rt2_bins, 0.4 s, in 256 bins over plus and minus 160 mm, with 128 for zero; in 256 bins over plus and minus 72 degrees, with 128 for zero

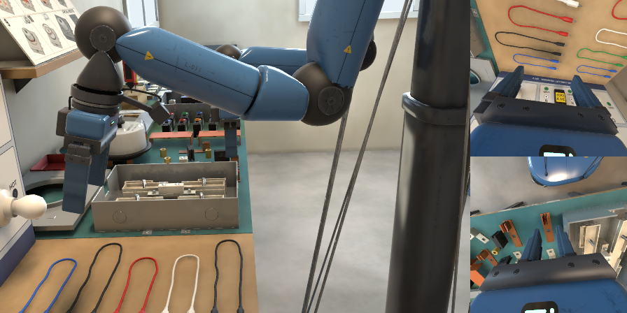R 314 -175 88, 0 0 -100, -1 100 0, 31. L 525 305 203, 24 5 -97, -1 100 5, 94. Base. Camera 303 926 475, 0 -94 -35, -100 1 -3

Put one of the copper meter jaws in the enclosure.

0 122 124 109 128 128 128 172 128 128 128 128 128 128 0 128 128 128
